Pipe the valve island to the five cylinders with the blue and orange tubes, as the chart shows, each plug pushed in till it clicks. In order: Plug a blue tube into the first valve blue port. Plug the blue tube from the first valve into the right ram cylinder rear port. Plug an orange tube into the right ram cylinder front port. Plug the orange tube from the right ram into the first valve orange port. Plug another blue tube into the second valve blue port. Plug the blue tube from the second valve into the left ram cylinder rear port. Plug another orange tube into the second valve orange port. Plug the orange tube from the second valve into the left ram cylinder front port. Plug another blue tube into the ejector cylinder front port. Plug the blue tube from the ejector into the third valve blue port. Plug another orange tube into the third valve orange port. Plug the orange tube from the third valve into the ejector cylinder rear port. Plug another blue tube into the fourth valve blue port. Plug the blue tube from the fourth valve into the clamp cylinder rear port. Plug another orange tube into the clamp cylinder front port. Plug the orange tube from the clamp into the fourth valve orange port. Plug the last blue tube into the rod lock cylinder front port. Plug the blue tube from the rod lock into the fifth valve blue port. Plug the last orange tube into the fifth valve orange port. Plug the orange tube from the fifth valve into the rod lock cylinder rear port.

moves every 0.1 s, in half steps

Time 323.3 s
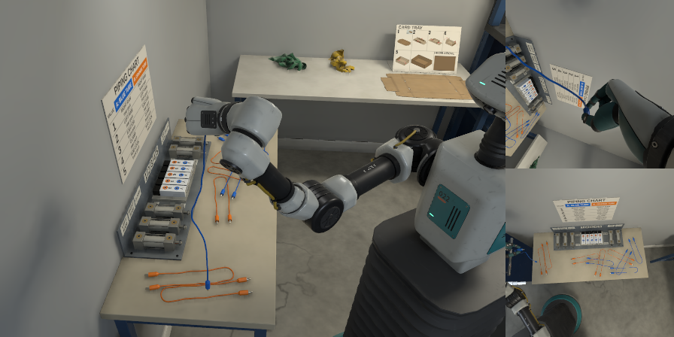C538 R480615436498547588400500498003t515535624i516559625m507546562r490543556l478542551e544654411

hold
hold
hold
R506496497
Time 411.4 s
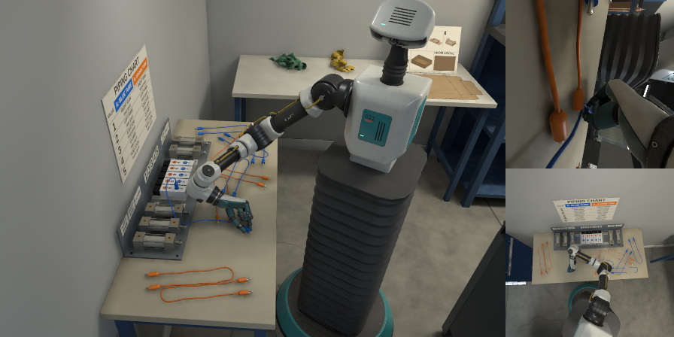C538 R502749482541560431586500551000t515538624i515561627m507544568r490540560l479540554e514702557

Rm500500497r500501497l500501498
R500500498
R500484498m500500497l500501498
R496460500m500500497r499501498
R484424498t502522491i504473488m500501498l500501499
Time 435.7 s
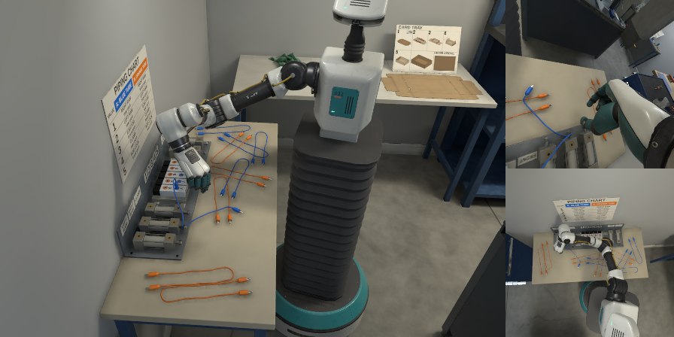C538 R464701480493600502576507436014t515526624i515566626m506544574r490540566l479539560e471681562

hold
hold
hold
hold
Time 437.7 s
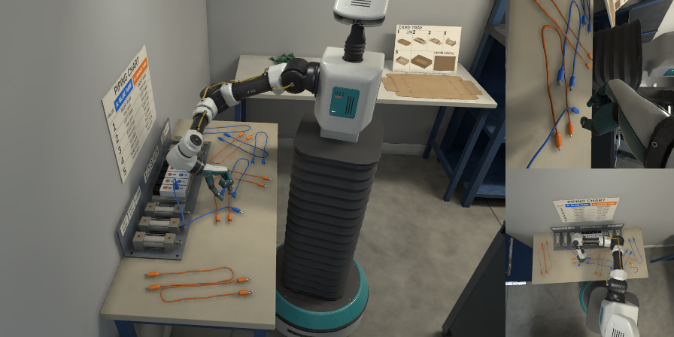C538 R484736511545578457570500572014t515526624i515566626m506544574r490540566l479539560e472678584

R526530497493488495500
R513514492
R508504495500500500500
hold
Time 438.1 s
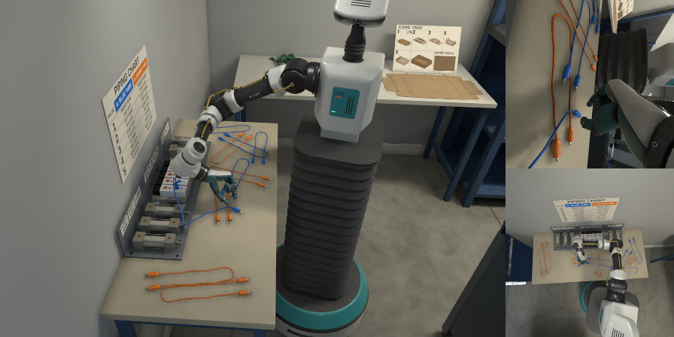C538 R487740510549576457566500575014t515526624i515566626m506544574r490540566l479539560e475685583

hold
hold
R509506493
R518516484
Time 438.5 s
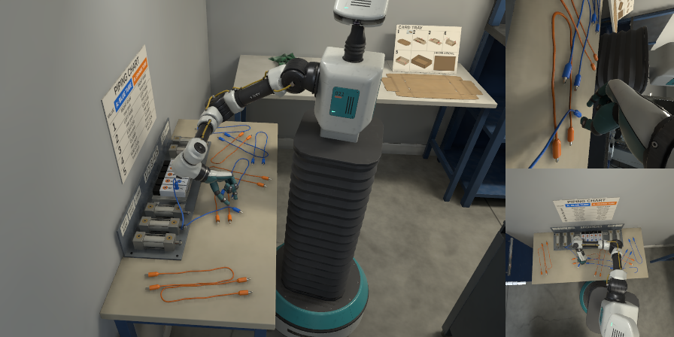C538 R488741510549576457566500575014t515526624i515566626m506544574r490540566l479539560e475686582

R522524479
R520524482
R515522488
R509520495
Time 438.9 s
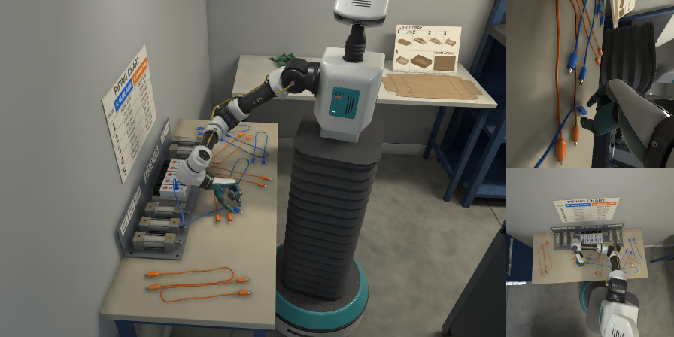C538 R492746506549576457566500575014t515526624i515566626m506544574r490540566l479539560e481694579

R504516500
R502512500
R502506500
hold
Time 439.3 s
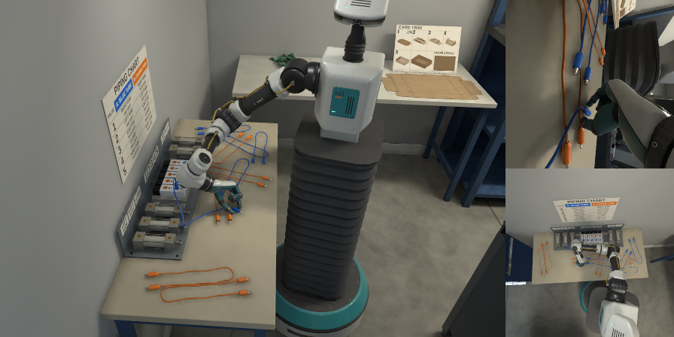C538 R492748507549576457566500575014t514526624i515566625m506544574r490540566l479539560e482696578

Ri500501500
Rt501505500i501495500
hold
R502500498i501494500
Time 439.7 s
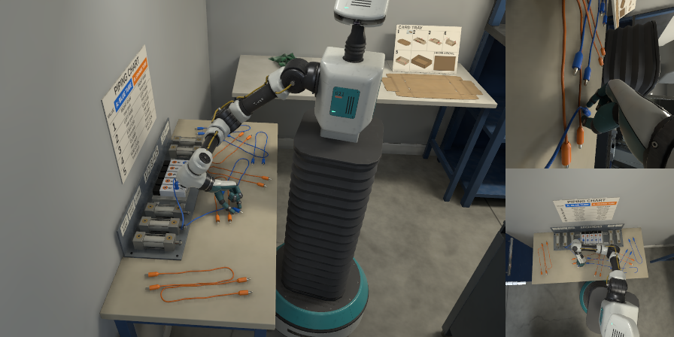C538 R492748507549575457566500575009t515530624i515564626m506543574r490540566l479539560e482696579

Rt500504500i501493500
Rt500504500i501493499
Rt500504500i501491499
Rt500504500i501491499
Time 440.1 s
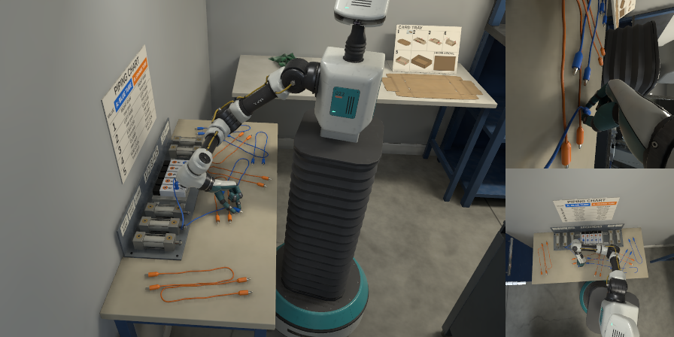C538 R492748507550575457566500575004t515534625i515561627m506543574r490540566l479539560e482697578

Rt500503499i501493498
Rt501514495i503483493m500500498r500500498l500500498
Rt503523490i505475488m500500497r500500497l501500497
Rt503526489i505473487m500500497r500500497
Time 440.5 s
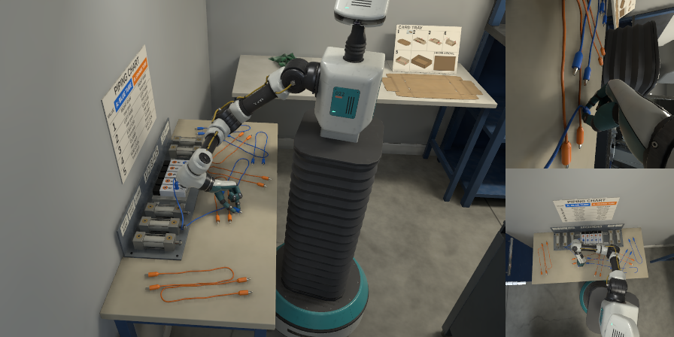C538 R492748507550575457566500575000t515536624i516559626m506544572r490540564l479539558e482697578

Rm500500497r500500497l501501497
Rt502524490i505472487m500500497r500500497
Rm500500497r500500497l500500498
Rt503524490m500500497r500500497l500500498
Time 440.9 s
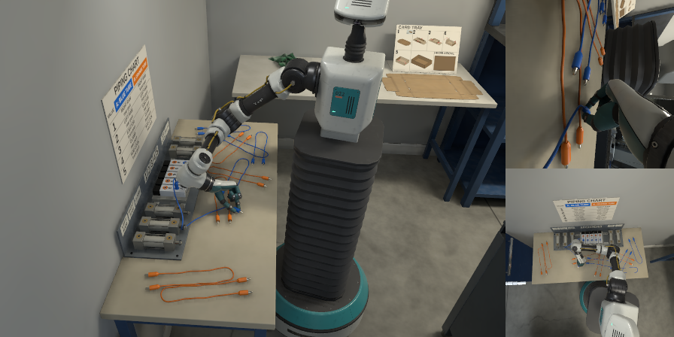C538 R492748506550575457566500575000t515536624i516559626m506544568r490540560l479540555e482697578

hold
R500500498m500500497r500501497l500501498
R501492492
R504482481m500500497l500501498
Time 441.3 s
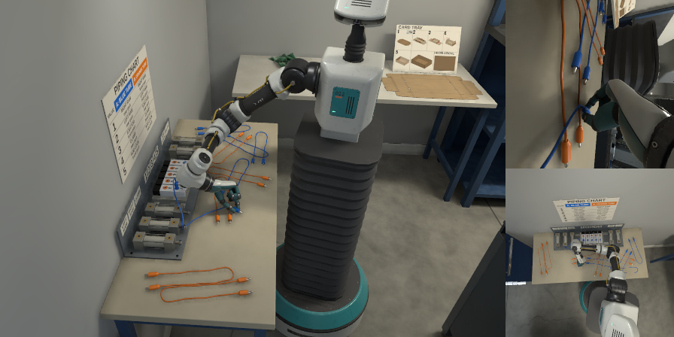C538 R492747506549576457566500575000t515536624i517558626m506544565r490541557l478541552e482697578

R510468461500508502500t503521491i504476489m500501498r500501499
R514460442502516502500t502513496i502483494m500501498r500501499
R516462426504524504500t501510497i502487496r500501499l500501499
R517470416505530506500r499501499
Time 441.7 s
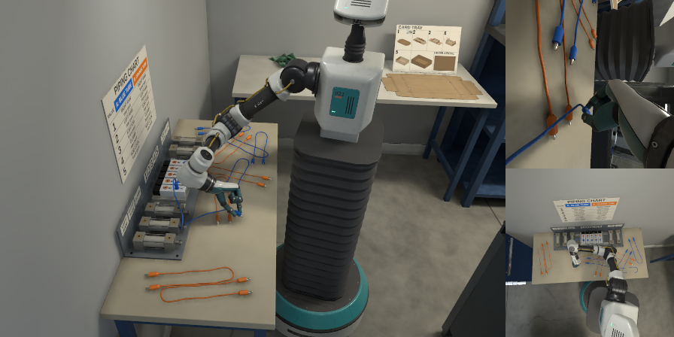C538 R494741493542577453575500567002t516535624i516559626m506545563r490542556l478542551e483699572

R514478408505536506500r499501499
R510484406507538505500t501513496i502485495
R504488405507540505500t501515494i503483493r500501500
R498488406507542505500t502518493i504480492
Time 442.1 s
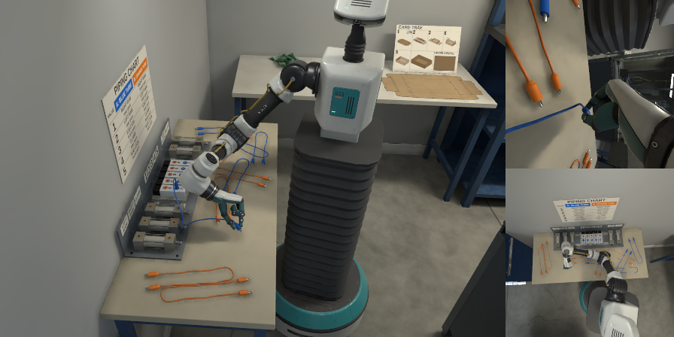C538 R494739474527581448589500545002t516535624i516558626m506545562r490543556l478542551e489705560

R488488407508544503500t502520492i504478490
R480488410508544503500t502523491i504476489
R470484413508546503500t503525490i502473487
R463480418508546503500i503474487
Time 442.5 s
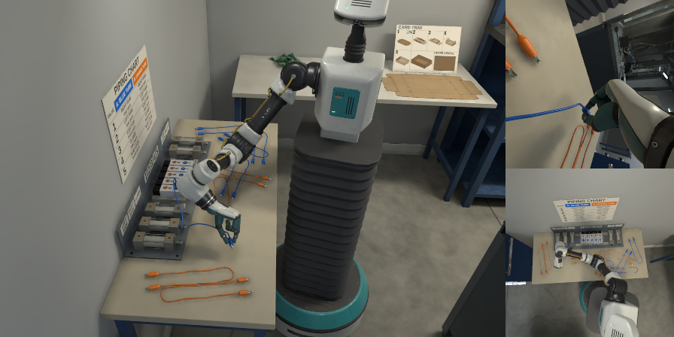C538 R489737456509585448599499516001t515535624i516558626m506545562r490543556l478542551e495707545

R456468426510548503500
R449456439510548503500t503525489
R443442458510546501500
R439432473508542501500
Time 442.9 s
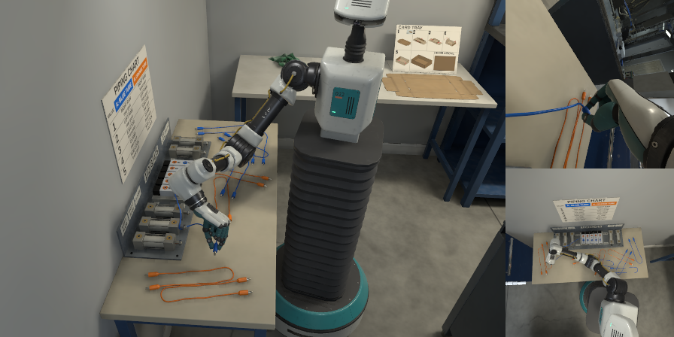C538 R478728445493589454599499484001t516536624i516558626m506545562r490543556l478542551e495703535

R438426485506538501500t503522492i505477490
R441428492506532499500t502514495i503484494
R447434498504524500500t501510497i502488496
R460444500504516500500
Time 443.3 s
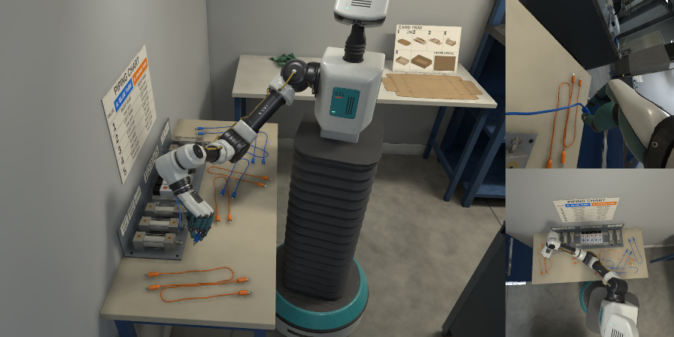C538 R465715444485590460594500465002t516535624i516558626m506545562r490543556l478542551e490696532

R474460501502510500500
R484472500500506500500t501512496
R494486501500504500500
hold
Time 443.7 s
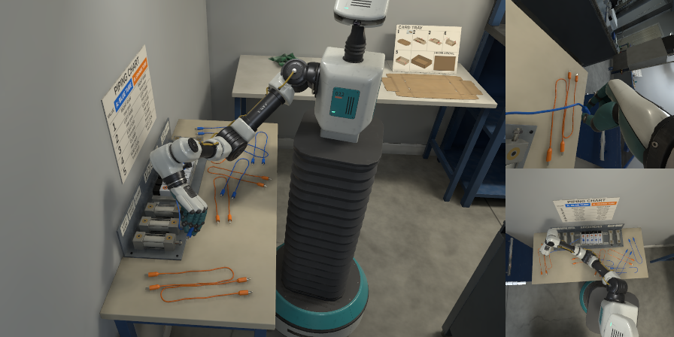C538 R462711443484591461592500461002t516535624i516558626m506545562r490543556l478542551e488692530

R502496502
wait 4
R504496504
hold
hold
hold
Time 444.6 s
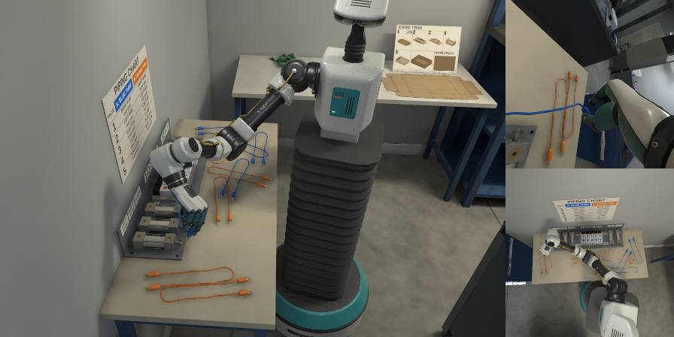C538 R462711444484591461592500461002t516535624i516558626m506545562r490543556l478542551e488693531

R504502502
R508508501
R516522498
R524534495t500512496
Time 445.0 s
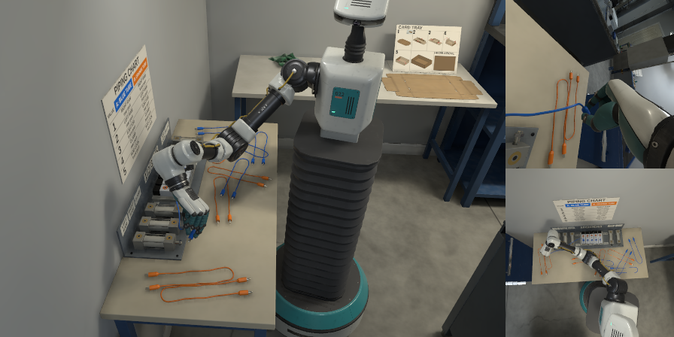C538 R464714443484591461592500461002t516535624i516558626m506545562r490543556l478542551e488694531

R529544493
R533546492
R535546492
R537544492
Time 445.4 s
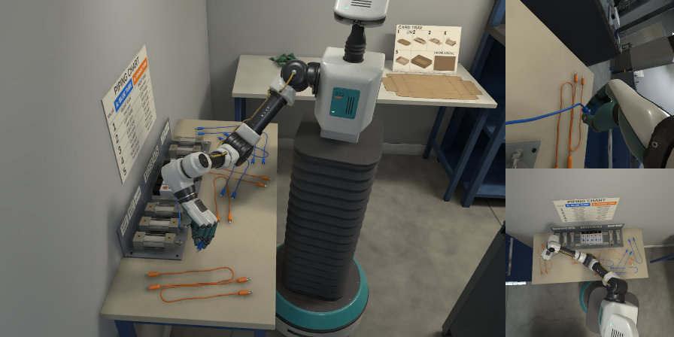C538 R470724442484591461592500461002t516535624i516558626m506545562r490543556l478542551e493699532

R541540489
R545536487
R549532487
R549528487
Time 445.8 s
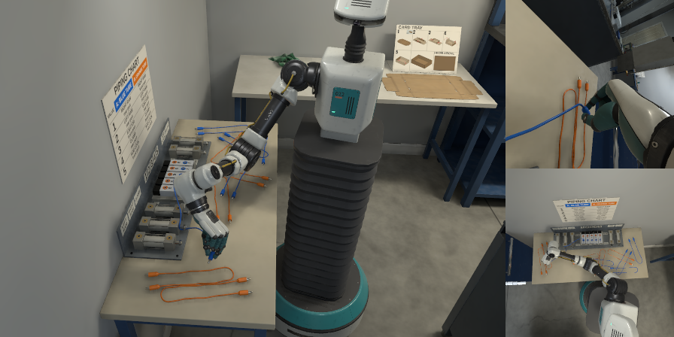C538 R478732439484591461592500461002t516535624i516558626m506545562r490543556l478542551e500704531

R547522487
R539516488
R529508493
R520504496
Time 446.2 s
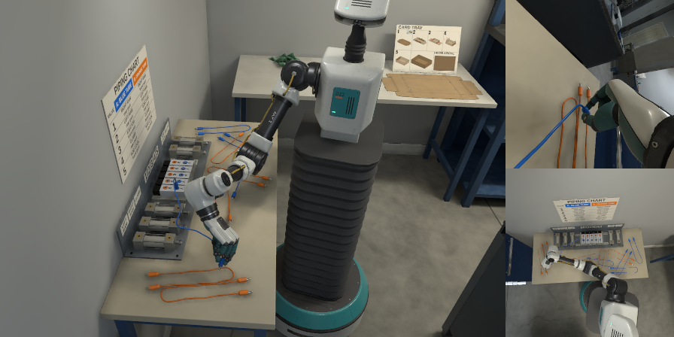C538 R485735437484591461592500461002t516535624i516558626m506545562r490543556l478542551e506708529

hold
hold
hold
hold
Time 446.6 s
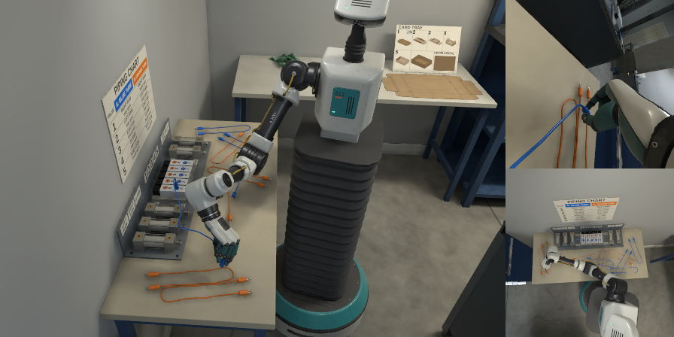C538 R485736436484591461592500461002t516535624i516558626m506545562r490543556l478542551e507708529

hold
hold
hold
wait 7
R500484504
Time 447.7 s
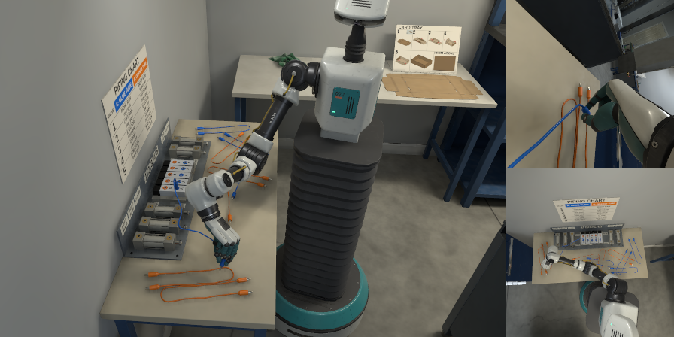C538 R485736436484591461592500461002t516535624i516558626m506545562r490543556l478542551e507708529

R497468508500502500500
R488440515504510500500
R480418522510524497500
R475398525515544490500
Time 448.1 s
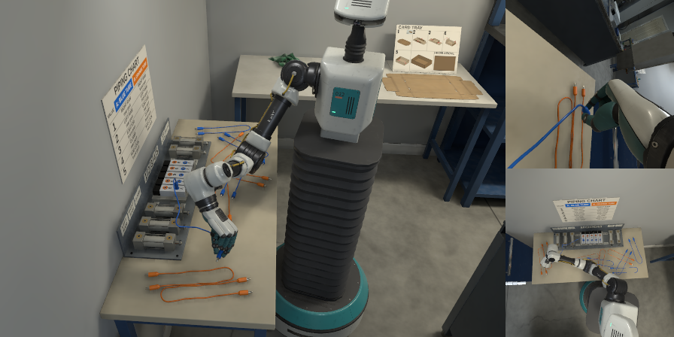C538 R483726439482592465589500454002t516535624i516558626m506545562r490543556l478542551e504706530

R471394525521562486500
R467400526522572481500t500513496i503486495
R463412526520576478500
R459422527517578474500t500511496i502487495
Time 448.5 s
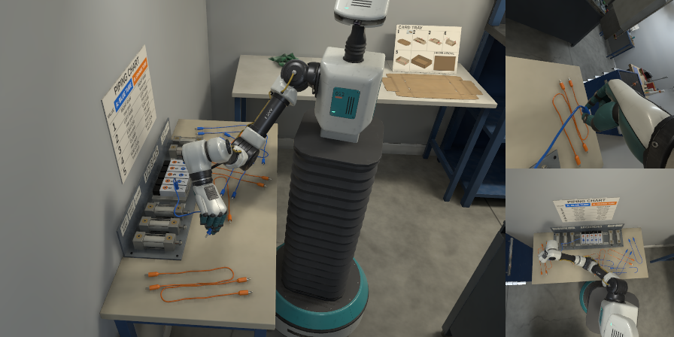C538 R476707445482597487559500419002t515535624i517558626m506545562r490543556l478542551e498701529

R453432527515580472500
R449446530511578471500
R445454530507580469500t502512496
R443462532501578470500
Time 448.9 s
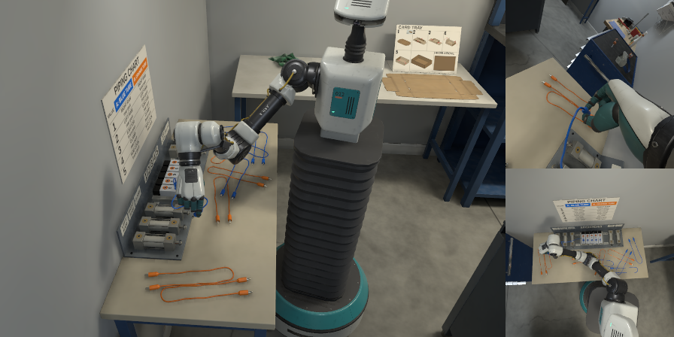C538 R466696451499600500509500400002t514534624i516558625m506545562r490543556l478542551e490696532

R441468535497578470500
R440476537493578471500
R438480537489578471500
R438486539485578472500
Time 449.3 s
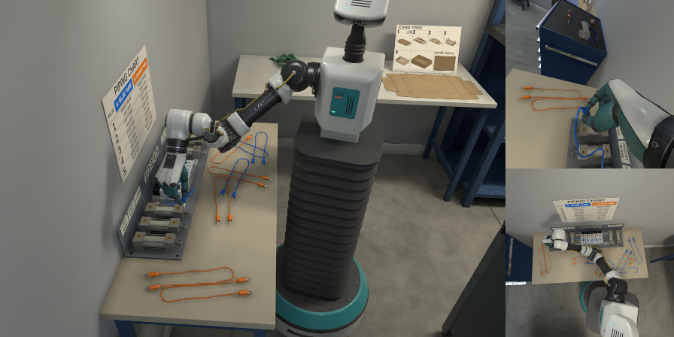C538 R454692457518598491456499410002t515534624i516558625m506545562r490543556l478542551e481692544

R440492541481578474500
R440500543477578476500
R440506543476578481500i501489496
R442514543474578485500
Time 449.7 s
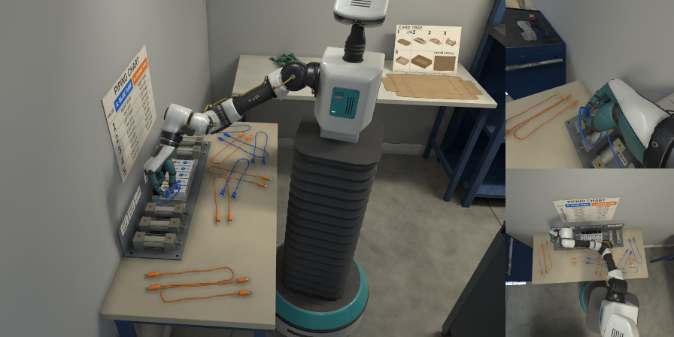C538 R441692465522591465416499445002t515534624i516558625m506545562r490543556l478542551e473685565

R446522540472578487500
R450534540469578491500
R452544540467578496500
R454560539468578500500t502513496i502487495
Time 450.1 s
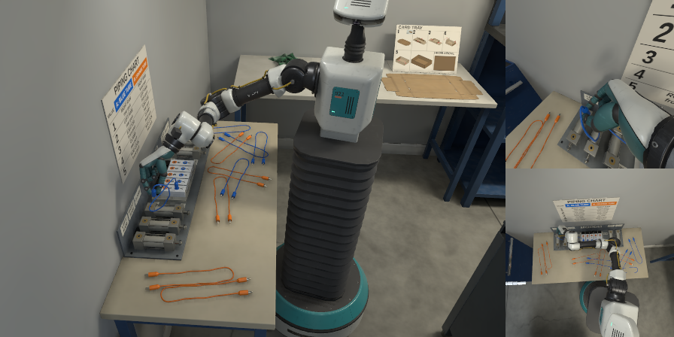C538 R430698472502580441400499495002t515535624i516558626m506545562r490543556l478542551e473683578

R454576537470578503500t503516495i503484494
R461592532474566505500t503519494i503482493
R469600526481552506500t504521492i504479491
R476596521489532505500t503523491i504477490
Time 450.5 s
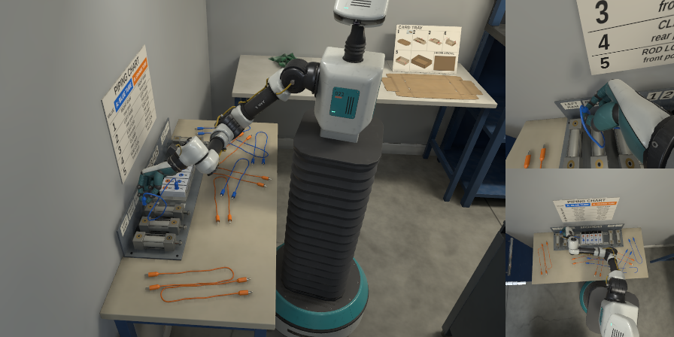C538 R420715479471568433408500540001t515535624i516558625m506545562r490543556l478542551e487703573

R484580516t504525489i505474488
R489556511t503522491i504477490
R495534507t502514495i501484494
R500516502t501510497i502488496
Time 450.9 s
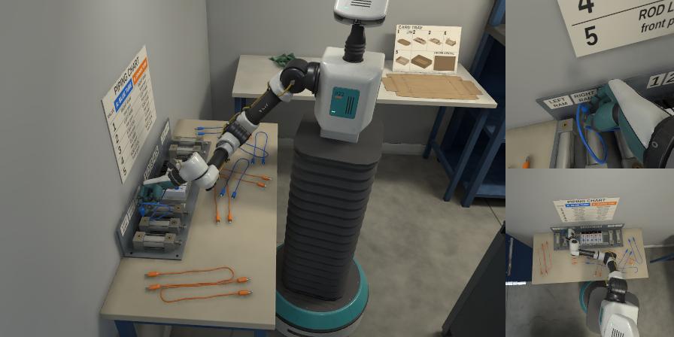C538 R417727481466566433411500545001t516536624i516558626m506545562r490543556l478542551e492708572

hold
hold
hold
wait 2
R500496500
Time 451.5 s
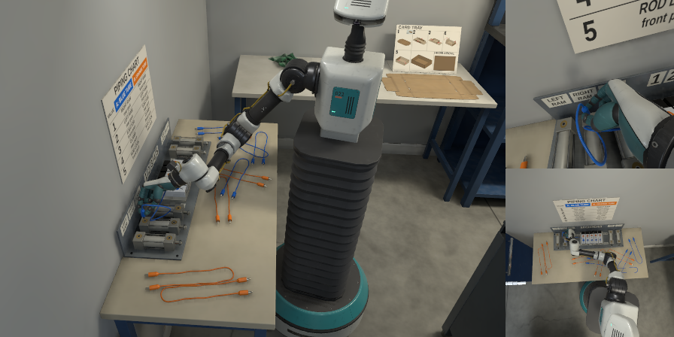C538 R417728481466567434411500545002t516535624i516559626m506545562r490543556l478542551e493708572

hold
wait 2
R502498500500500498500
R502502502498500496500
R502506502495500494500
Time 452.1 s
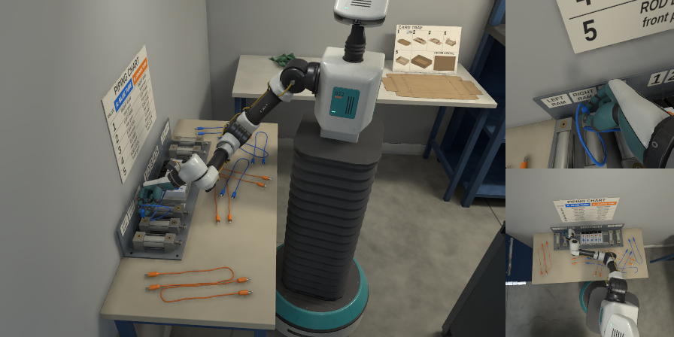C538 R416729481467567433411501545002t516535624i516559626m506545562r490543556l478542551e493708572

R502510502495500494500
R502508502
R502508500
R504508500
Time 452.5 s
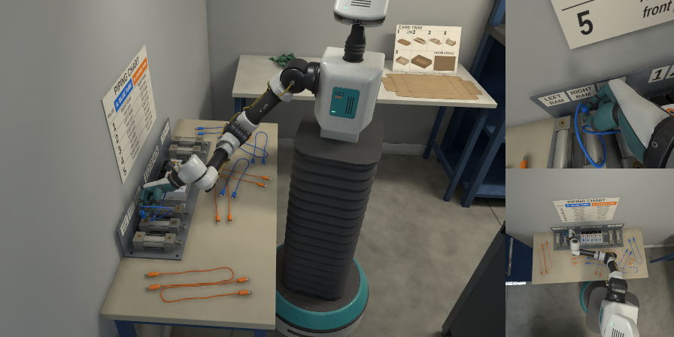C538 R417731481469566432411504545002t516535624i516559626m506545562r490543556l478542551e493708573

R504508500
R504508500
R504510500
R504512498t500514495i503485494
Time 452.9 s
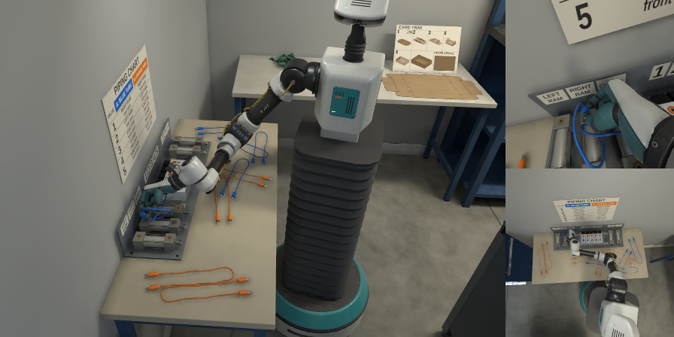C538 R417733481468566432411504545002t517535624i516559626m506545562r490543556l478542551e494708573

R504516498t500518493i503481492
Rt501521492i504478491
R502498500500500500500t501523491i504476490
Rt501524490i505475489
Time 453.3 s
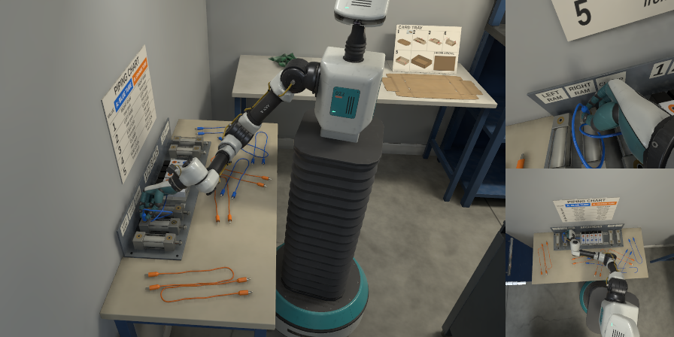C538 R417734481468566432411504545001t516536624i516558626m506545562r490543556l478542551e494709572

hold
R502496498
hold
hold
R502504500502500498500t502520492i504478491
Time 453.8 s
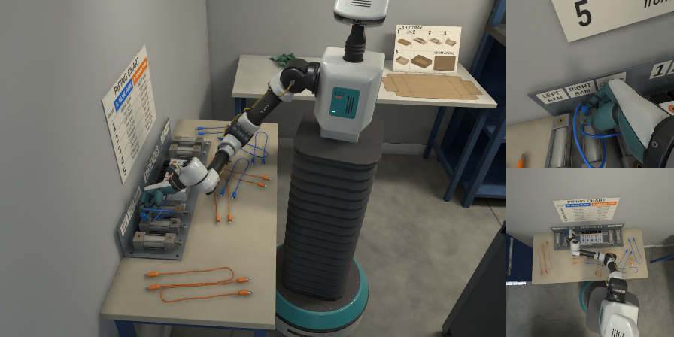C538 R417733481468566432411504545001t515536624i516558626m506545562r490543556l478542551e494709573

R502512500t502519493i504480492
R504518500t502520492i504478491
R504522498t501525489i503473487
R504526498t501529487i503469484
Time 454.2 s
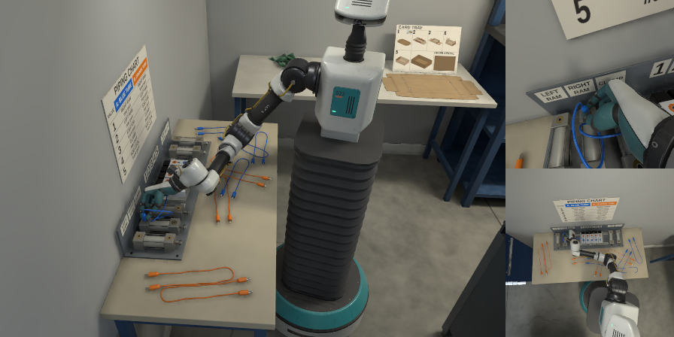C538 R417734481468566432411503545000t517536623i516558626m506545562r490543556l478542551e495709572

R506528497t502532484i507466481
R506526497t503535481i508462478
Rt504538478i509459473
hold
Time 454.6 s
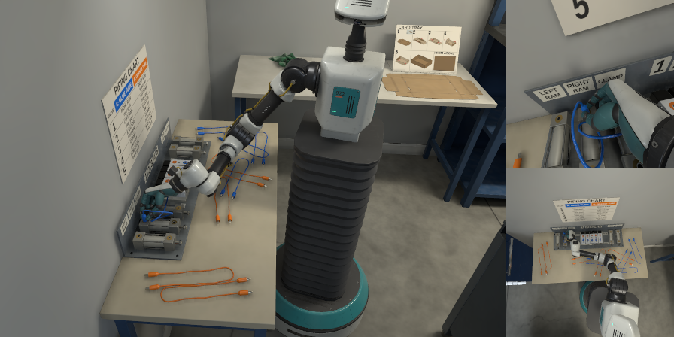C538 R417736481468565432411503545000t518538623i516559626m506545562r490543556l478542551e496710572

hold
Ri509458474
R502512498
R500502500502500498500
R500498500t501520492i504476490
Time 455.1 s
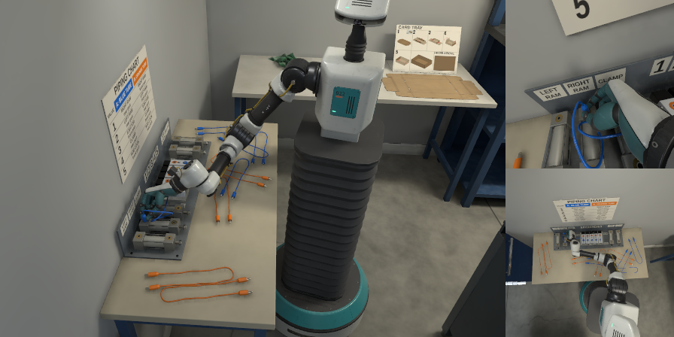C538 R417736481468566432411503545000t517539623i516560626m506545562r490543556l478542551e495710572

Rt501500500i500501500
R502498500t501498500i500503500
Rt501497499i500504500
Rt500497500i500504500
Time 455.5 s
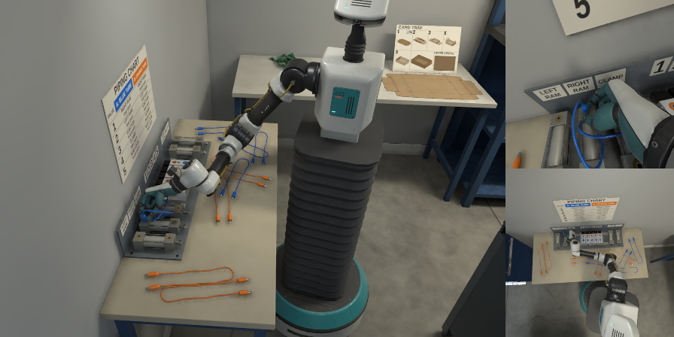C538 R417736481469566432411504545004t518535623i516563626m506545562r490543556l478542551e495710572

Rt500498500
hold
Ri500502500
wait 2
Rt498497501i499499500m500499505r500498504l501498503
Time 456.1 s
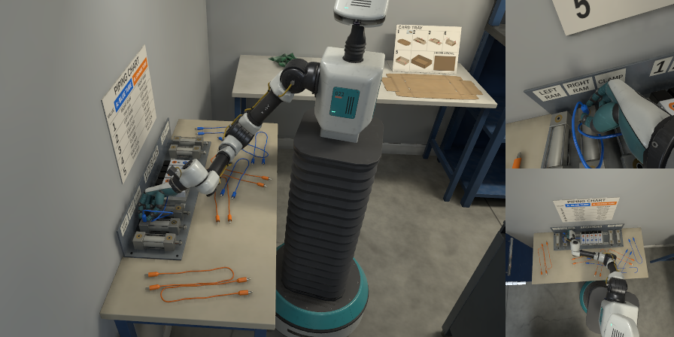C538 R417736481469566432411504545008t518533623i516566626m506545563r490543556l478542551e495710572

Rm500499506r500499503l500499503
Rt498497501m500500506r500498506l501498505
R502496502t499496501i500501500m500500505l500499503
R507486509m500500505r500500504
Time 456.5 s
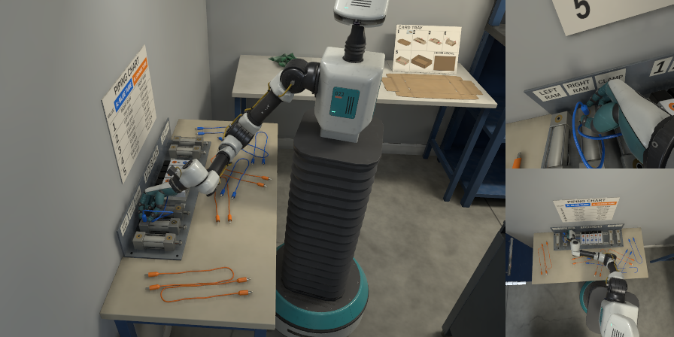C538 R417735482469566432411504545012t516529624i515567626m506544570r490541562l478540556e495709572

R514468519t499497500m500499504r500500502l500500502
R531440529m500500502r500500502
R552416530502498502500m500500502r500500502
R581412509517480510500r500500502l501500502
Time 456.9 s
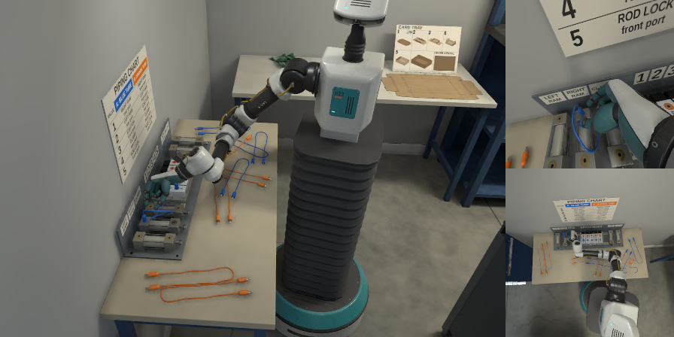C538 R425723487468567433410502544014t515527624i515567626m507543574r490541565l478540558e490704582

R603422483534462518500
R613446465545450525500
R616464457546444533500
R614480457543442540500
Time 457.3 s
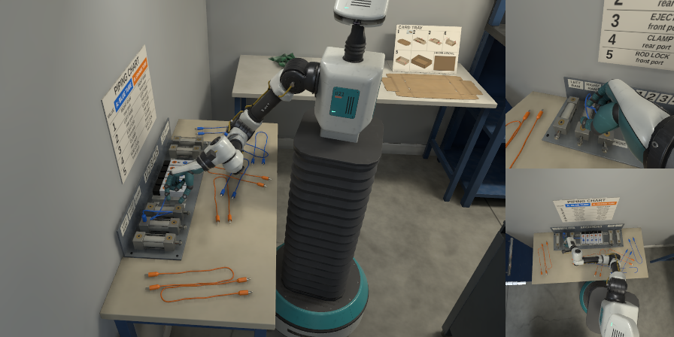C538 R447714481476580445403476508014t515527624i515567626m507543574r490541566l479539559e496709581

R610486460537442546500
R603490464530442551500
R595492469524442554500
R586494474516440557500
